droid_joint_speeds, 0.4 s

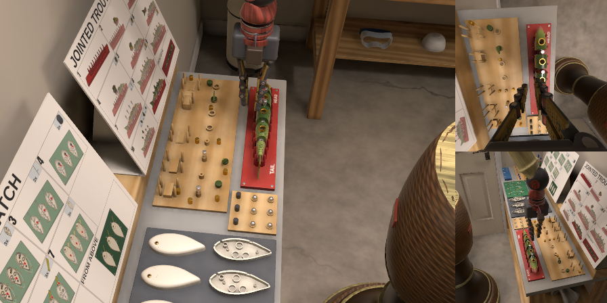R joints 16 19 33 94 1 35 -118, 554 -148 121, -1 2 -100, -98 -19 1, 17. Torso joints 331. Base. Camera 397 633 852, 17 -63 -76, -96 -28 2

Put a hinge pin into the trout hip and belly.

[-0.39, 0.21, -0.02, -0.20, -0.05, -0.02, 0.43, 0.87, 0.000, 0.000, 0.000, 0.000]
